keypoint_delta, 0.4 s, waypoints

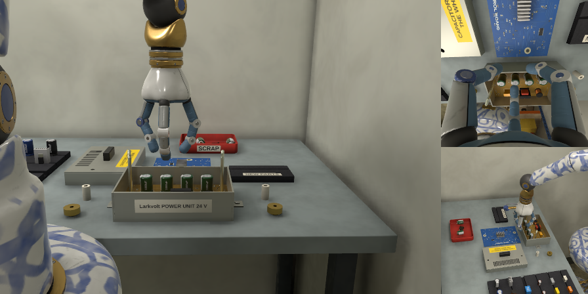R -95 191 685, 0 100 -1, 87 -1 -48, 47, tips 0 -32 146, 27 16 146, -27 16 146. Base. Camera 274, 0 26 96, 100 -2 0

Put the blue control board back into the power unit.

R521526598495500471503501535t500501500i500500500m500500500 B500500500
